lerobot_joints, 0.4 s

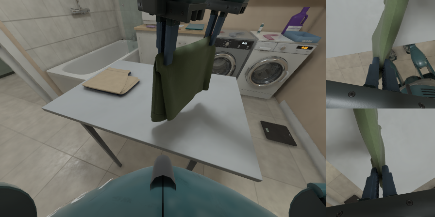R joints 123 26 -95 67 -66 105 -92, 518 -152 1104, 7 6 -100, 69 72 9, 8. L joints 138 10 -97 86 -48 98 30, 365 -5 1106, 6 6 -100, -69 -72 -9, 8. Torso joints 266. Base. Head 0 45. Camera 111 0 1197, 71 0 -71, 0 -100 0
{"right_j1.pos": 123.4, "right_j2.pos": 25.8, "right_j3.pos": -94.9, "right_j4.pos": 66.7, "right_j5.pos": -65.5, "right_j6.pos": 105.2, "right_j7.pos": -92.5, "right_grip.pos": 7, "left_j1.pos": 137.7, "left_j2.pos": 10.3, "left_j3.pos": -97.2, "left_j4.pos": 85.6, "left_j5.pos": -48.0, "left_j6.pos": 98.3, "left_j7.pos": 30.3, "left_grip.pos": 7, "t1.pos": 266.2, "forward.pos": 0.0, "left.pos": 0.0, "turn_left.pos": 0.0, "pan.pos": -0.1, "tilt.pos": 44.9}

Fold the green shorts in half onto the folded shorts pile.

{"right_j1.pos": 125.2, "right_j2.pos": 28.9, "right_j3.pos": -94.7, "right_j4.pos": 73.9, "right_j5.pos": -64.4, "right_j6.pos": 103.0, "right_j7.pos": -78.9, "right_grip.pos": 6, "left_j1.pos": 136.7, "left_j2.pos": 14.8, "left_j3.pos": -95.9, "left_j4.pos": 88.8, "left_j5.pos": -51.4, "left_j6.pos": 99.9, "left_j7.pos": 20.5, "left_grip.pos": 4, "t1.pos": 266.2, "forward.pos": 0.0, "left.pos": 0.0, "turn_left.pos": 0.0, "pan.pos": 0.0, "tilt.pos": 44.9}
